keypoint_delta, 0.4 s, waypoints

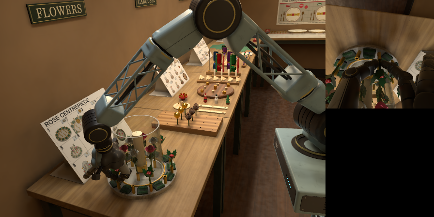R -219 614 767, 4 95 31, -94 -7 34, 3, tips 0 -14 176, 30 117 164, 0 12 179, -30 117 163. Camera 692, -3 41 91, 100 7 0

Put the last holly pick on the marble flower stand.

R500499499505500498496499501t500498500i500500501m500502500r500500501
